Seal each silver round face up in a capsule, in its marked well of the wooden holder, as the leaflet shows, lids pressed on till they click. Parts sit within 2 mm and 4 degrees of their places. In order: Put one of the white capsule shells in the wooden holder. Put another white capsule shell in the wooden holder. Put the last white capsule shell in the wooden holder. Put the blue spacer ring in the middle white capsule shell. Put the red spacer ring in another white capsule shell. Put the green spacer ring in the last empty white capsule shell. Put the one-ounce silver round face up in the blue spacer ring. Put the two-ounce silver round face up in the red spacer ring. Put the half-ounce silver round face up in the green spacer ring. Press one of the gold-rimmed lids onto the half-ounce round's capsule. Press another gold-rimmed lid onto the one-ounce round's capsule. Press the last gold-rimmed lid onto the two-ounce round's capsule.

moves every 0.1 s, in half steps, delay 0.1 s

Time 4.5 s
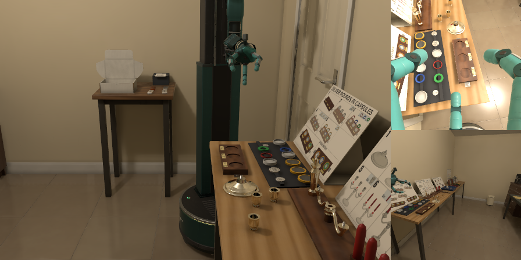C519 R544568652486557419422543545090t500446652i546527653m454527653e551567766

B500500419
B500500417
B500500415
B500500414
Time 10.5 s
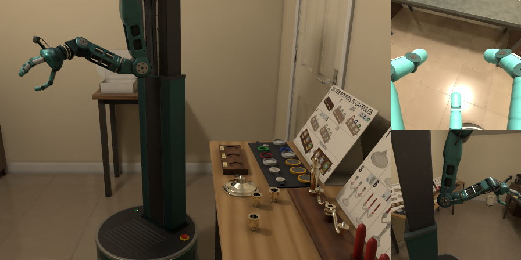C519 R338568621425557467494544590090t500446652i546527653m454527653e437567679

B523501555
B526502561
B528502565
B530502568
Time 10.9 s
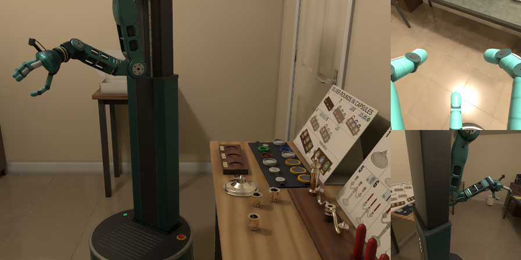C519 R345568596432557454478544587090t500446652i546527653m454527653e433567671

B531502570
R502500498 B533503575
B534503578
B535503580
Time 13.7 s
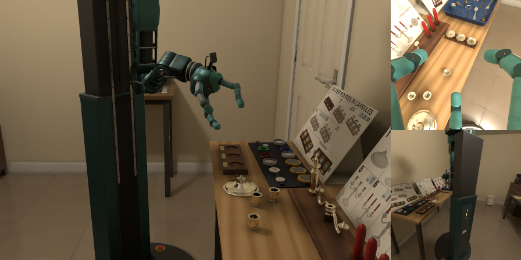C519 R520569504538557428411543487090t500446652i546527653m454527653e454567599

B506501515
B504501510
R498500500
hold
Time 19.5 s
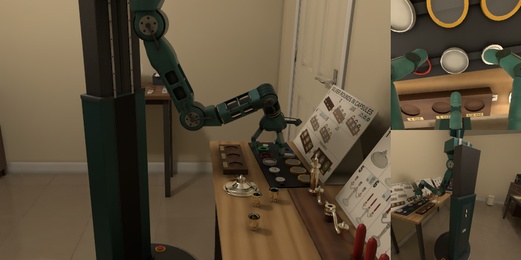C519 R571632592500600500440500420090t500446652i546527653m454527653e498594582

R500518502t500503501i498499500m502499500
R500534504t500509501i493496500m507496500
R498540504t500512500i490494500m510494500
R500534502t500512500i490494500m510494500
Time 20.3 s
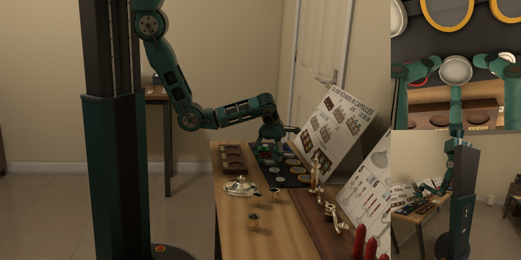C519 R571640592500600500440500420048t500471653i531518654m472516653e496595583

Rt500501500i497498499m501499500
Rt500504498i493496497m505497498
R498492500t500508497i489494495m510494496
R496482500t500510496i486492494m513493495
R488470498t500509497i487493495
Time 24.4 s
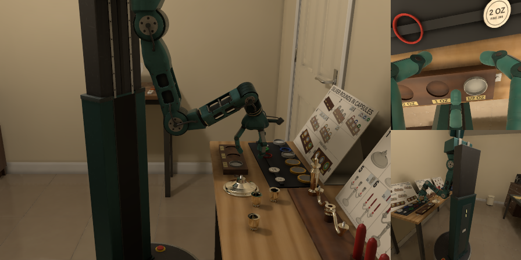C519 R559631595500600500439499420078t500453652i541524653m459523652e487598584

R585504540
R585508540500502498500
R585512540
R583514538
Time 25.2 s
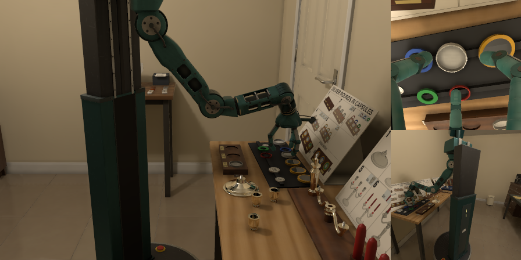C519 R592636610499600499439499421078t500453652i541524653m459523652e516583590

hold
hold
R500500500500502500500
R500500500
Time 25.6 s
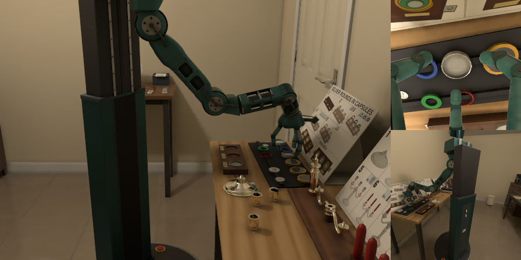C519 R593636611500600499438500421078t500453652i541524653m459523652e516583591

hold
R500502498t500503500i498499500m502499500
R498516498t500508500i493496500m507496500
R498526500t500512500i490494500m510494500
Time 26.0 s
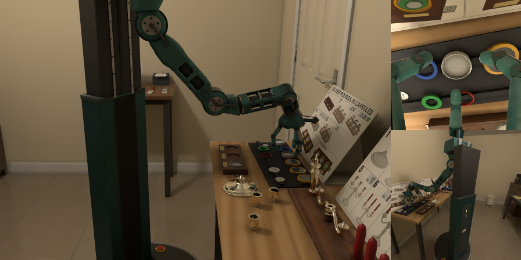C519 R593637611500600499438499422072t500456653i539522653m462522652e516583591

R498522500t500512500i489494500m510494500
Rt500512500i489494500m510494500
Rt500510500i490494500m510494500
Rt500503499i496498499m504498499
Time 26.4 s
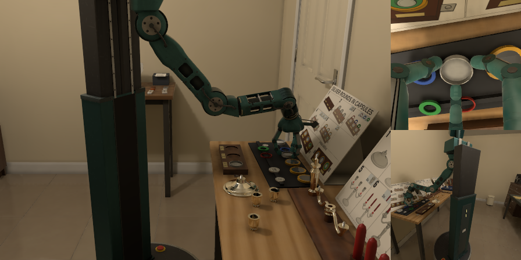C519 R593640611500600499438499422047t500470653i528516653m472516653e516583591

Rt500505497i493496496m507496496
R500500500t500508496i489494495m511494495
R500492500
R496484500
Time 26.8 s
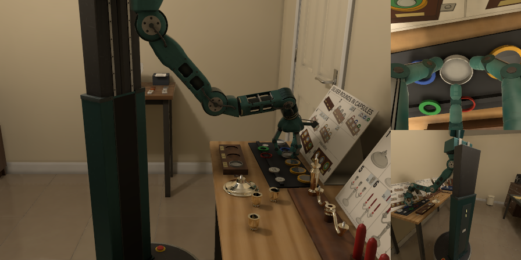C519 R593639611500600499438499422046t500470652i527516652m473516652e516583590

R480472499500498500500
R460466497500496500500
R432468494500496500500
R410476491500496500500
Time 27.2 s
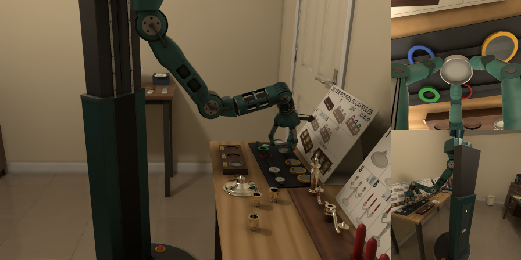C519 R585633610500600499440500420046t500470652i527516652m473516652e509588590

R398484489500494500500
R396492489500494502500
R396498489500494502500
R396502491500494502500
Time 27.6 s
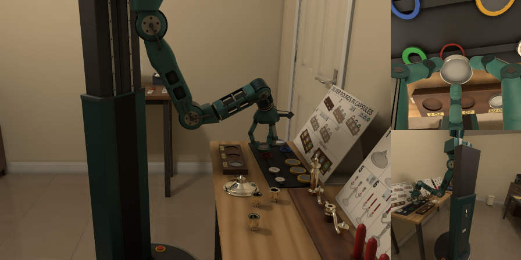C519 R563631608501600500443501418046t500470652i527516652m473516652e491597588

R396506491500494502500
R398508491
R416506490500496502500
R438506494500496502500
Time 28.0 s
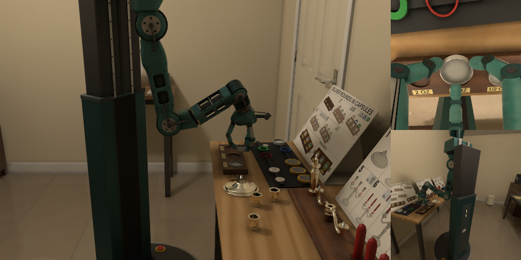C519 R542632606501600500446501416046t500470652i527516652m473516652e472601586

R468504497
R490502500
R500500500
R502500500500500502500
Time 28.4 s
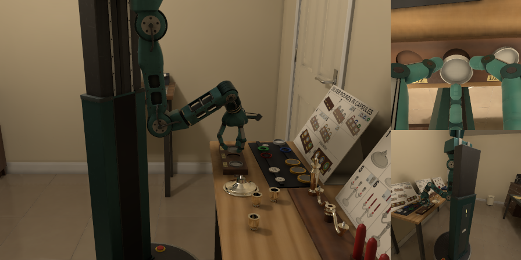C519 R538632605501600500447500415046t500470652i527516652m473516652e468602585

hold
R500502500
R500518500
R500532500
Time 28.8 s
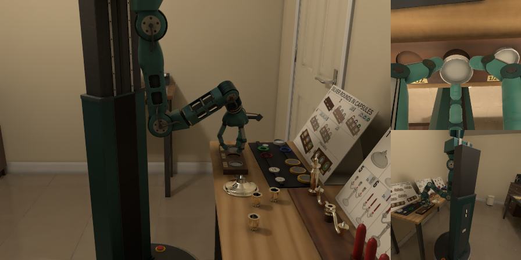C519 R538634605500600500447500415046t500470652i527516652m473516652e468602585

R500532500
R500524500
hold
R498504500
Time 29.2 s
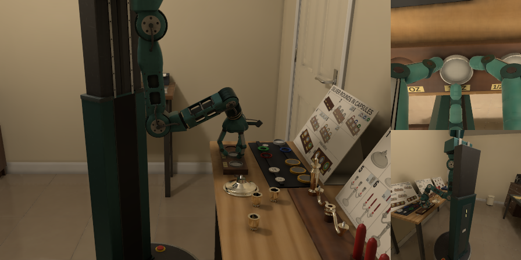C519 R538638605500600500447500415045t500470652i527516652m473516652e466602585

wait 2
R500502500t500504499i495497499m505497499
R500500500t500501500i499500500m500500501
Rt500499500i501500500m499500500
Rt500498500i501501500m499501500
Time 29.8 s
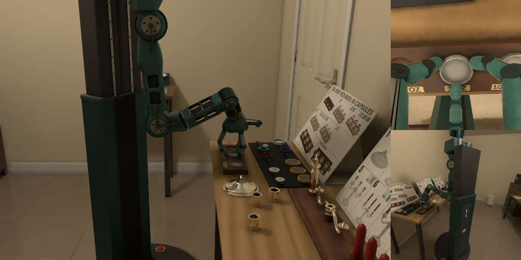C519 R538638605500600500447500415047t500469652i528516652m472516652e466602585

R498496500t500498500i502501500m498501500
R498490500t500497500i502501500m498501500
R500480500t500491500i507504500m493504500
R504472502t500487500i511506500m489507500
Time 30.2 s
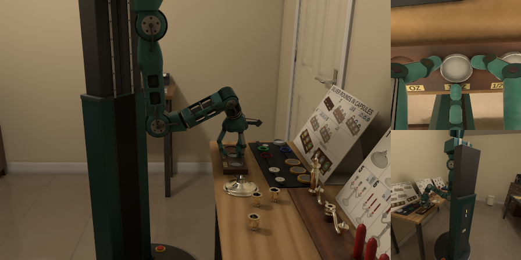C519 R538637605500600500447500415053t500466652i530517652m470517652e467602585

R520472513t500489500
R541478531
R561486548
R576492558
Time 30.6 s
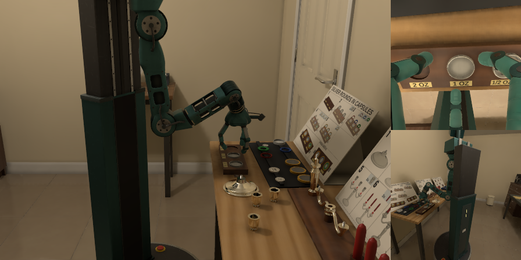C519 R543632610500600500447500415076t500453652i540523652m460523652e476601587

R582496564
R584500564
R584502564
R582504564
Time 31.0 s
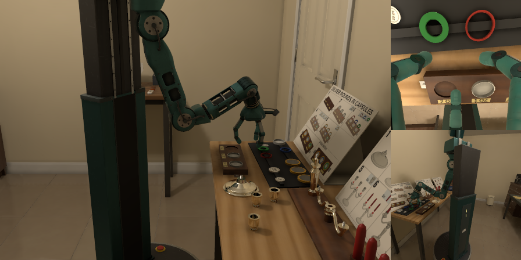C519 R561631623499600500447499415077t500453652i540523652m459523652e494595594

R582508564
R582512564
R584514562
R580514560
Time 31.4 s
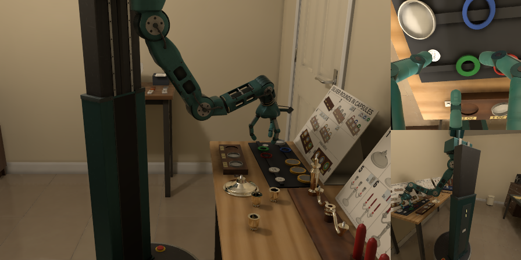C519 R578633637499600500447499415077t500453652i540523652m459523652e510586602

R567512550
R551510537
R529506519
hold
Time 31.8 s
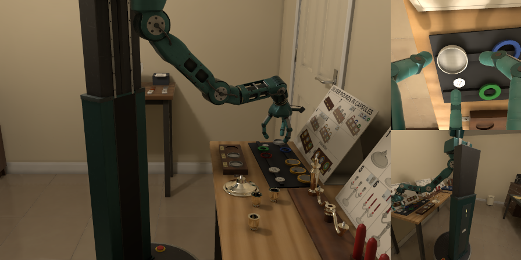C519 R591636647499600499447499415077t500453652i540523652m459523652e521575608

hold
hold
R498516498t500503500i498499500m502499500
R498530498t500508500i493496500m507496500
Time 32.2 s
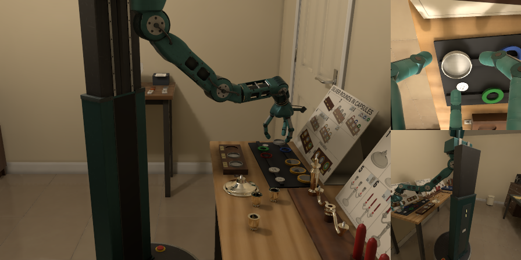C519 R591636647500600500447500415077t500453652i540523652m459523652e521575608

R498524498t500512500i490494500m510494500
Rt500512500i490494500m510494500
Rt500512500i490494500m510494500
Rt500510500i490494500m510494500
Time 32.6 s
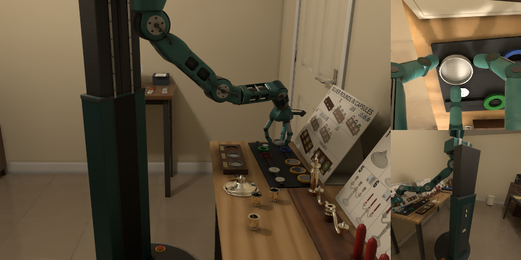C519 R591640647500600500447500415052t500467652i530517652m470518652e520575608

Rt500502499i497498499m503498499
R500500500t500504498i493496497m507496497
R500494500t500508496i489494495m511494495
R498484500t500508497m510494496
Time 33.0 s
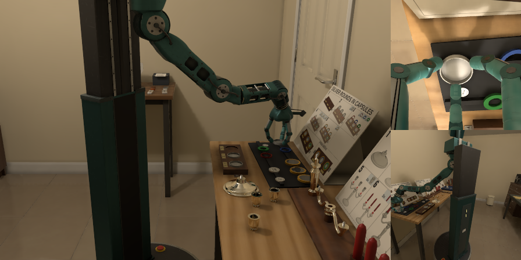C519 R591640647500600500447500415045t500470652i527516652m473516652e520575608

R482472493
R460464485
R431468474
R411476467
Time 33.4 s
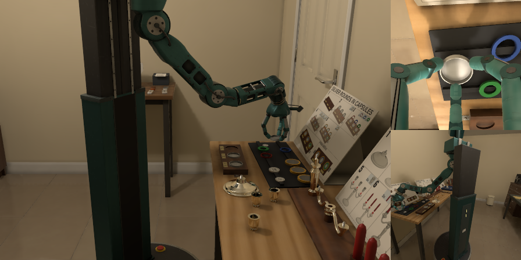C519 R583633644501600500447501415045t500470652i527516652m473516652e512583605

R401486463
R399492463
R397498463
R397502463
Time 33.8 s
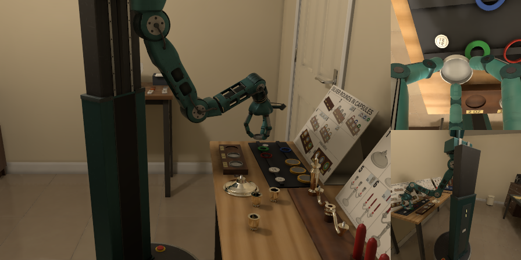C519 R562631636501600500447501415045t500470652i527516652m473516652e494595597

R397506461
R401508463
R417508468
R439506478
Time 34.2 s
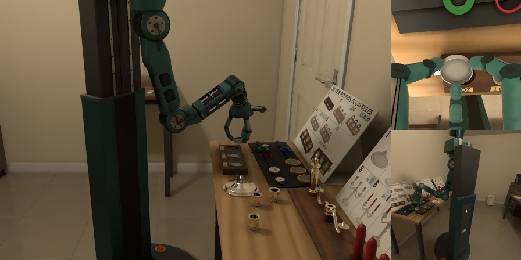C519 R542632628501600500447501415045t500470652i527516652m473516652e476601590

R468504489
R490502496
R500500500
hold
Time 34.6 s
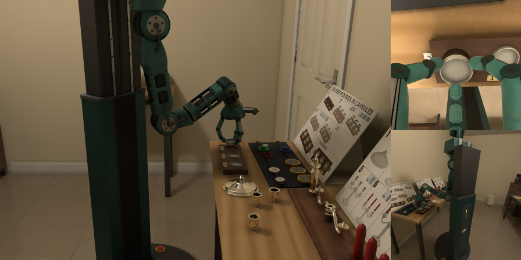C519 R538632627500600500447500415045t500470652i527516652m473516652e472601589

R500502500500498500500
R500516500
R500532500
R500534500
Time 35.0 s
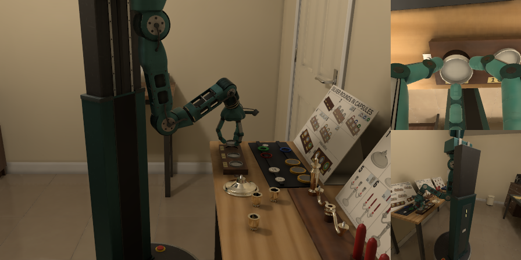C519 R538636627500600500447500415045t500470652i527516652m473516652e471601588

R500524500
R500512500
hold
hold
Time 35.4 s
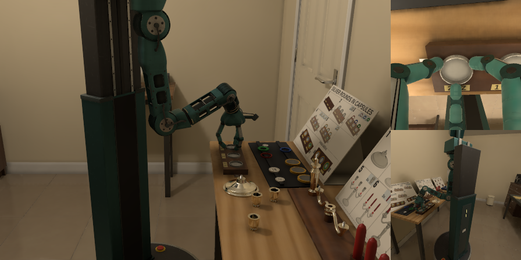C519 R538638627500600500447500415045t500470652i527515652m473516652e470601588

R500502500t500503499i495497498m505497498
R500500500t500501500i499500500m500500501
Rt500499500i501500500m499500500
Rt500499500i501501500m499501500
R500496500t500498500i502501500m498501500
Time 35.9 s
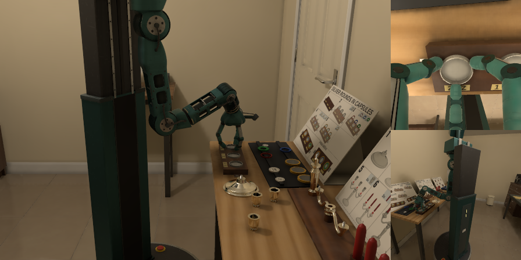C519 R538638627500600500447500415048t500469652i528516652m472516652e470601588

R500490500t500497500i502501500m498501500
R500478500t500496500i503502500m497502500
R506470500t500496500
R540462499
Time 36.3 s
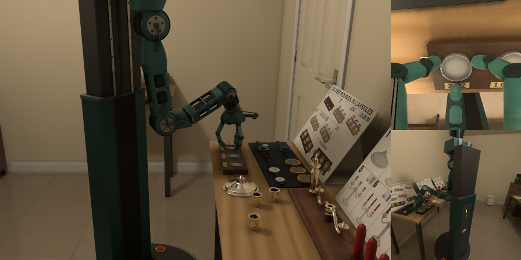C519 R538635627500600500447500415055t500465652i531518652m469518652e472601589

R568462496
R554474496
R522490499
hold
